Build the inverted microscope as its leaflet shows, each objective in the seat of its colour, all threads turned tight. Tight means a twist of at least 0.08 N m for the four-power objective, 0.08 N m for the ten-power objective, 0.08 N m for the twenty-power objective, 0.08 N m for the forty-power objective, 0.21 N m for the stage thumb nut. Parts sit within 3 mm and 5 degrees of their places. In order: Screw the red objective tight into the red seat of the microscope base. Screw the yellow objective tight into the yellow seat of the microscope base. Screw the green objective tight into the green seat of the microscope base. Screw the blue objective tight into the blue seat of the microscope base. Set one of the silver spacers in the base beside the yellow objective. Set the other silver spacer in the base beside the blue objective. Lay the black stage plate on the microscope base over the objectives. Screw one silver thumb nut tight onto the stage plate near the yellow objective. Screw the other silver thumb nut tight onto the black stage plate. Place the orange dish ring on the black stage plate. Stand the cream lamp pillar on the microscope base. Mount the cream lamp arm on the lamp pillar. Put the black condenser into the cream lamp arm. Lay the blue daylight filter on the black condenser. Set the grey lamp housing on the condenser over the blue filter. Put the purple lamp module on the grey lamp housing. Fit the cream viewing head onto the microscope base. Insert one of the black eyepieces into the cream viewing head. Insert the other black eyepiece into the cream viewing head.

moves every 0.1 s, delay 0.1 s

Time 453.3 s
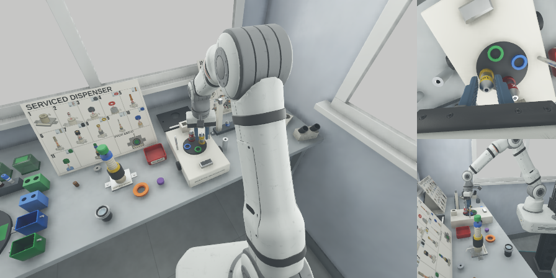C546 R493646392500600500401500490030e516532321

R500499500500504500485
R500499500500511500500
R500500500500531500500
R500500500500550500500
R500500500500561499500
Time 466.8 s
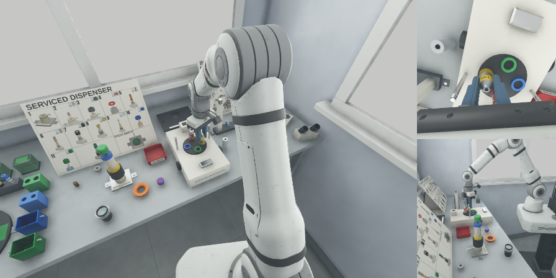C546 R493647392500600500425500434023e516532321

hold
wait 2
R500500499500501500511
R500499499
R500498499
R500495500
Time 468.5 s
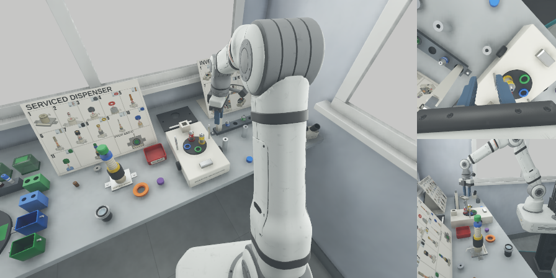C546 R513629403499600500474500404033e525530319

R536510530501450500500
R534511531500451500500
R531513533500451500500
R528515535501451500500
R525516536501451500500
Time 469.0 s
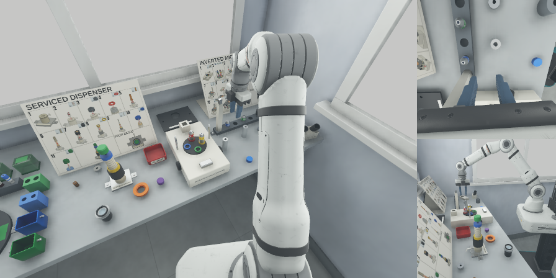C546 R531634418499600500557501418033e532539333

R523517537501451499500
R522520538500450499500
R521524536500453500500
R516529527500464500500
R509531517501478500500
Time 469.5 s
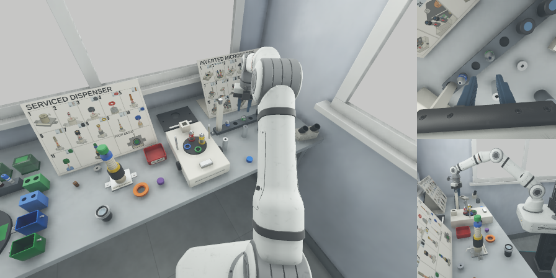C546 R544644437500600499600500490033e538557349

R504520507501490500500
hold
hold
R499500499
R499502500
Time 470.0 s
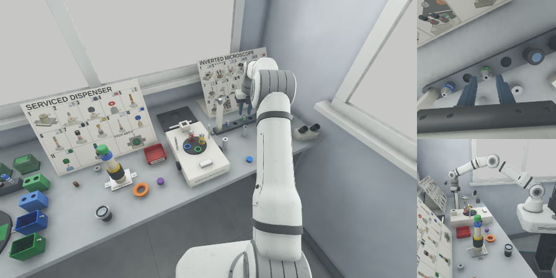C546 R546653442500600500599500511033e539564354

R500510500
R500519500
R500525501
R500523501
R500513500
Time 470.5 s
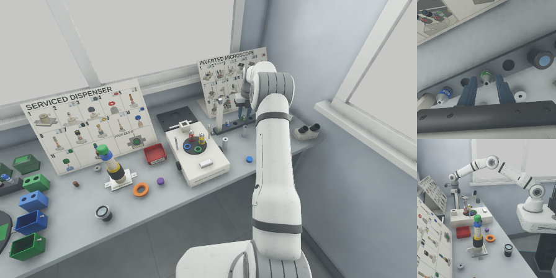C546 R546660442500600500599500511033e539567355

R500505499
hold
hold
R500499500500499500467
hold
hold
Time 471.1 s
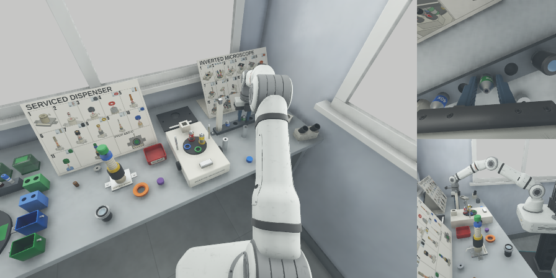C546 R546663442500600500599500511033e540569356

hold
hold
hold
R500498500
R500487499
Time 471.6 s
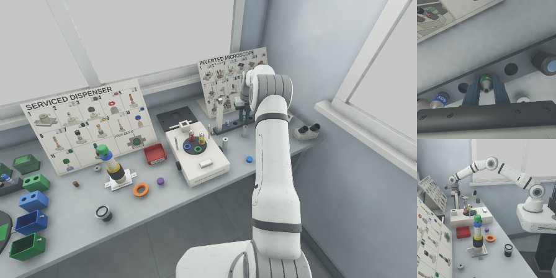C546 R546663442500600500599500511022e540569356

R499473497500497500500
R492461487500484500500
R483458475500470500500
R476464466500459500500
R474472462499454501500
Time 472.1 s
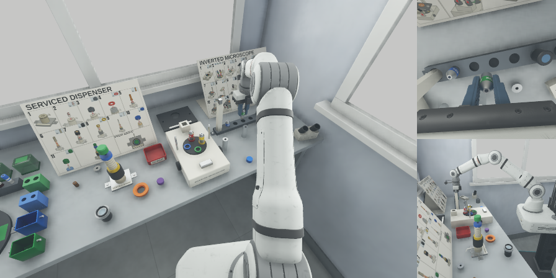C546 R542648435500600500592500539022e538558350

R473478462499453501500
R473479462499453501500
R473480461500452501500
R473481462499452501500
R472482463499452501500
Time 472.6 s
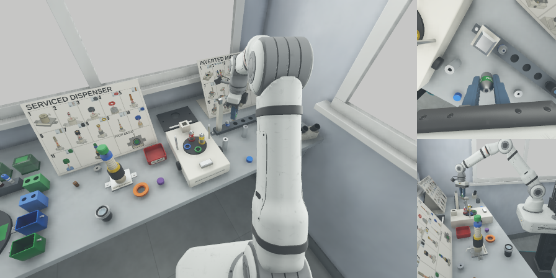C546 R528637416499600500532501595022e531539333

R472483463500452501500
R471484463500452501500
R471486463499452501500
R469490464499452501500
R468494465499452501500
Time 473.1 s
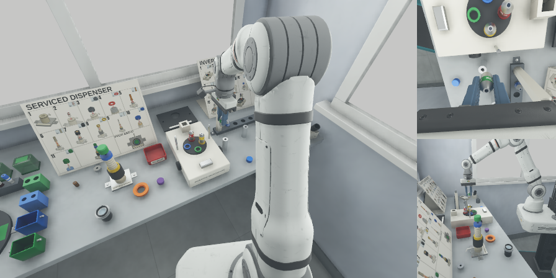C546 R513629397500600498449501586022e526528317

R467498467500452501500
R466503472500452501500
R466511479500452501500
R467518485501455501500
R475527491501466501500
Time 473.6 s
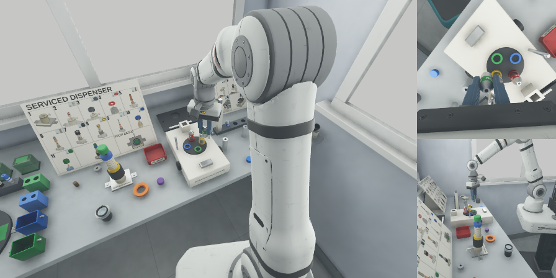C546 R495631383501600499402501517022e520524307

R484529495501478501500
R493520498
R498507500500497500500
R500500500
hold
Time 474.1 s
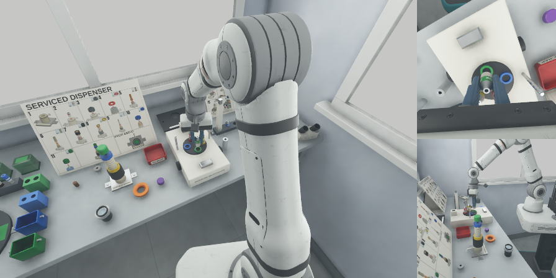C546 R489640381500600500401500490022e516526311

R500501500
R500509500501500500500
R501516500
R500516500
R500510500
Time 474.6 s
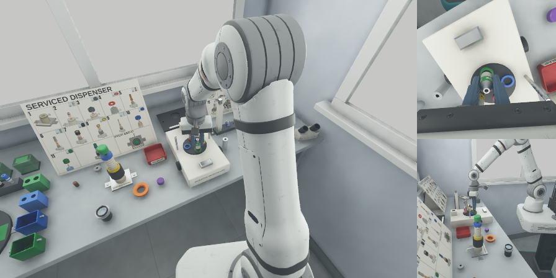C546 R489645381500600501401500490022e515527312

R500504500
R501501500500504500500
R501501500500524500500
R501501500500547500500
R501501500500561500500
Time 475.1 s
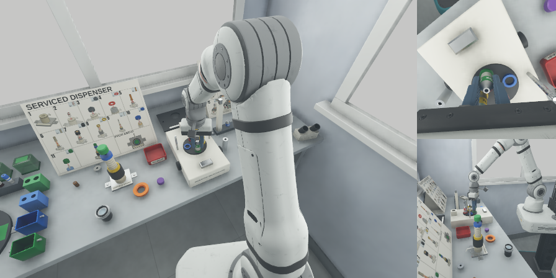C546 R489646381500600501401500511022e515528314

R501501500500564499500
R501501500500564499500
R501501500500563499500
R501501500500564499500
R501501500500564499500
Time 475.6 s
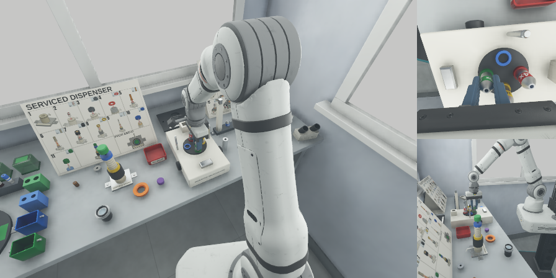C546 R489646381500600500466500594022e515528314

R501501500500564499500
R501501500500564499500
R501501500499564499500
R501501500499563499500
R501501499499563499500
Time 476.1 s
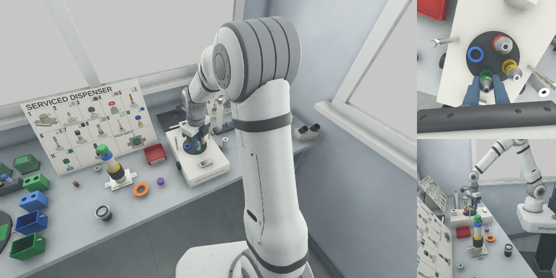C546 R489646381500600500570500571022e515528314

R501501499499564499500
R501501499499564499500
R501501499499564499500
R501501499499563499500
R501501499499563500500
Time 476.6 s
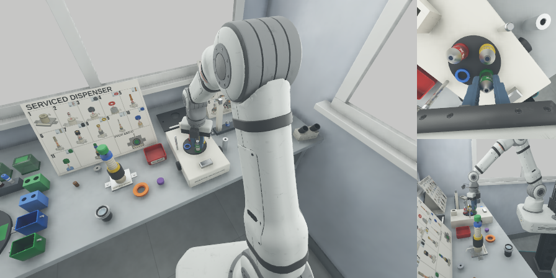C546 R489646381499600500594501467022e515528314

R501501499499563500500
R501501499499563500500
R500501499499563500500
R500501499499563500500
R500501499499563500500
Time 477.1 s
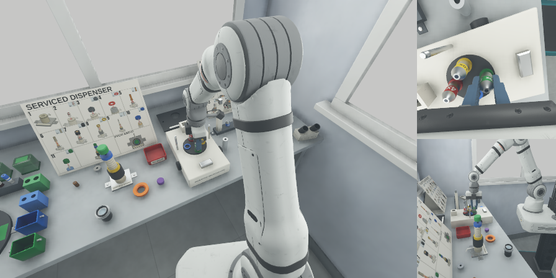C546 R489646381499600501512501401022e515528314

R500501499499563500500
R500501500500563500500
R500501500500559500500
R500501500500539500500
hold
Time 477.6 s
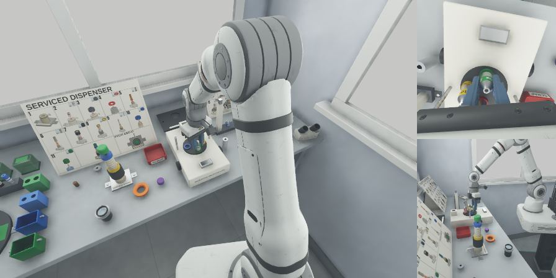C546 R489646381500600501419500442022e515528314

R500501500500503500500
hold
hold
R500501500499495500510
R500501500499488500508
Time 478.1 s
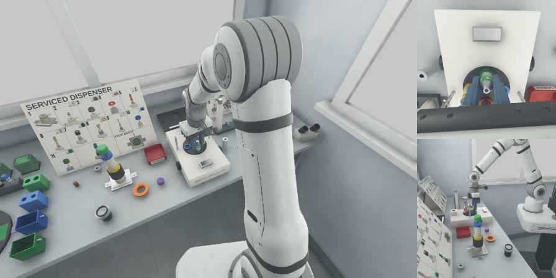C546 R489646381500600501415500447022e515528314

R500501500500469500500
R500501500500449500500
R500500500499439500500
R500499500499437500500
R500499500500437501500
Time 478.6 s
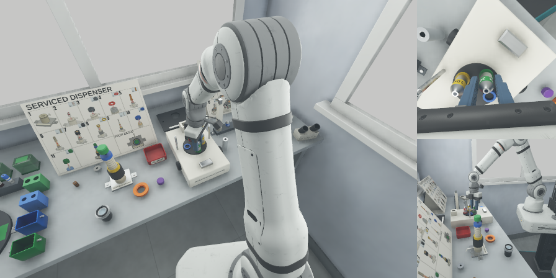C546 R489647381500600500473500404030e515528314

R500499500500437501500
R501499500500437500500
R500499500500437500500
R500499500500437500500
R500499500500437500500
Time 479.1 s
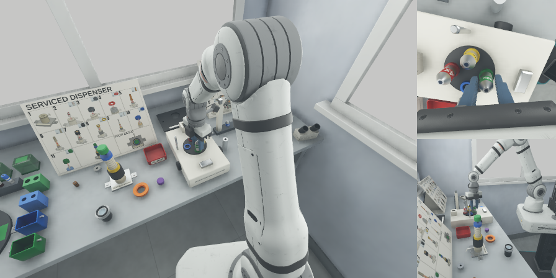C546 R489646381500600500575500434030e515528314

R500500500500437500500
R500500500500437500500
R500499500500437500500
R500499500500437500500
R500500500499437500500
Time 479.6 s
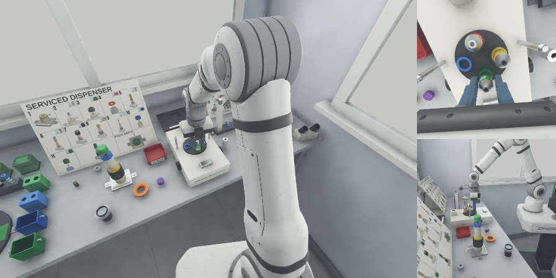C546 R489646381500600500592500539030e515528314

R500500499499437500500
R500500500500437501500
R500500500500437501500
R500500500500437500500
R500500500500437500500
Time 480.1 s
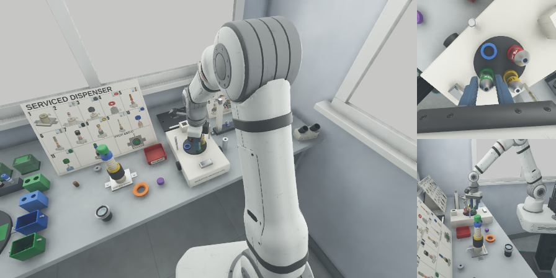C546 R489646381500600500505500600030e515528314

R500499500500437501500
R501499500500437501500
R500500500500437500500
R500500500500437500500
R500500500500437501500
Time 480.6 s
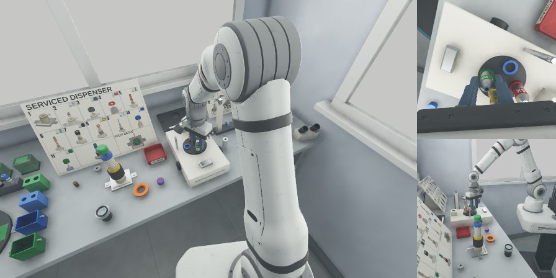C546 R489646381500600500412500548030e515528314

R500500500500441501500
R500500499500462500500
R500500499500484500500
hold
hold
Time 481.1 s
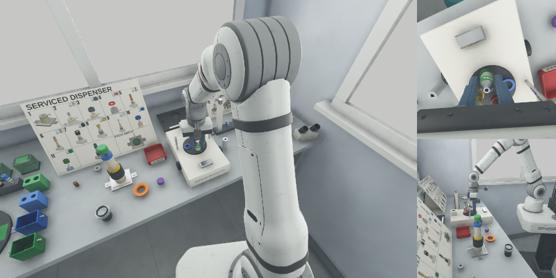C546 R489646381500600500402500482030e515528314

R500500500500505500485
R500500500500512500500
R500500500500531500500
R500500500500550499500
R501500501500561499500
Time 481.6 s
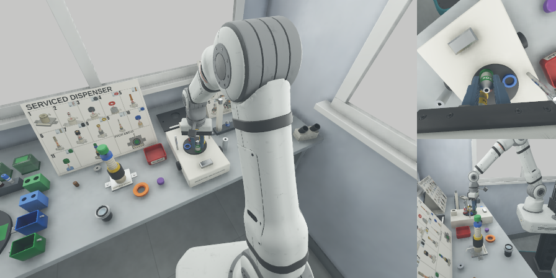C546 R489646381500600500401500512022e515528314

R501500500500563499500
R501500500500563499500
R501500500500563499504
R501500500500563499500
R501500500500563499500
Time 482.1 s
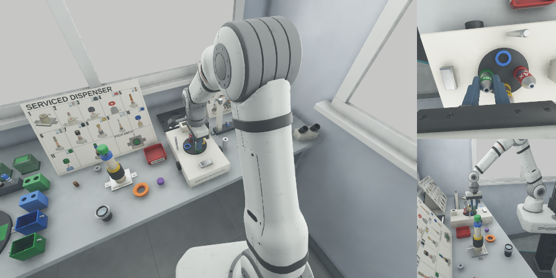C546 R489646381499600500467499594022e515528314

R502500500500563499500
R502500500499563499500
R502500499499563499500
R501500499499563499500
R501500499499563499500
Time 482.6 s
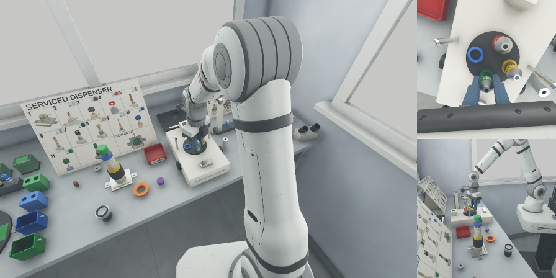C546 R489646381499600501571500571022e515528314

R501500499499563499500
R501500499499563499500
R501500499499563499500
R501500499499563499500
R501500499499563500500
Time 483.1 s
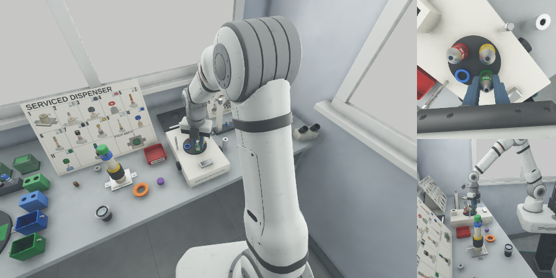C546 R489646381500600501595500467022e515528314

R500500499500563500500
R500500499500563499500
R500500499500563500500
R500500499500563500500
R500500499499563499500
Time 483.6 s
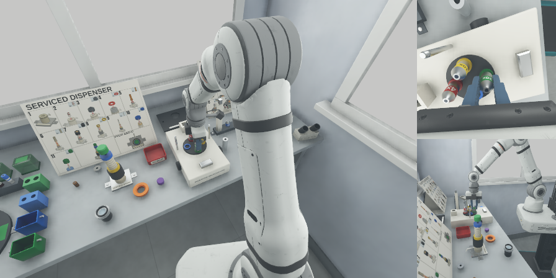C546 R489647381500600501512501401022e515528314

R500500500500563499500
R500500500500563499500
R500500500500559500500
R500500500500539500500
hold
